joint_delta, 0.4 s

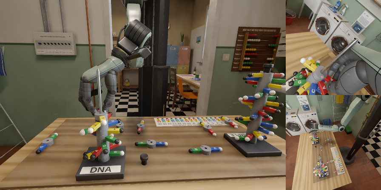R joints -51 23 86 -38 -94 64, 548 380 183, 5 -2 -100, 93 -37 5, 11, tips 19 40 149, 30 70 150, 8 70 150, -13 49 73. Torso joints 831. Base. Camera 742 772 342, -68 -69 -26, -72 70 1

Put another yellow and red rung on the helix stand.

R501500502500499498502t500499500i500501500m500501500r500500501 B500500500
